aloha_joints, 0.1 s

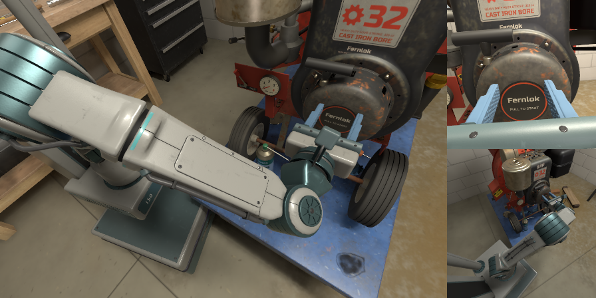R joints 29 40 27 95 82 72 48, 655 118 466, 27 96 -1, 96 -27 1, 60. Torso joints 212. Base. Camera 579 -221 775, -31 54 -78, 94 32 -15
[0.510, 0.691, 0.471, 1.662, 1.435, 1.265, 0.838, 0.55, 0.212, 0.000, 0.000, 0.000]

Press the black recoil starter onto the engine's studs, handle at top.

[0.494, 0.686, 0.478, 1.654, 1.446, 1.249, 0.849, 0.55, 0.212, 0.000, 0.000, -0.001]
